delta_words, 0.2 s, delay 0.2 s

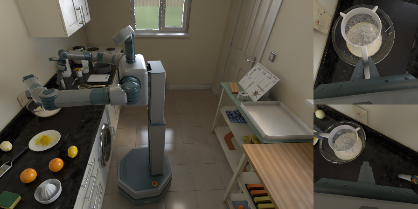R -860 773 1392, -31 90 -30, -48 12 87, 0. L -848 812 1100, -11 97 23, 90 0 44, 19. Base. Camera 950, 1 58 81, 100 -2 0

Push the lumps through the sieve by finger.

R left 31 up 10 near 91 tipaway 7 ccw 1 tipright 19 L left 13 down 19 away 23 tipaway 0 close 9 B500500500
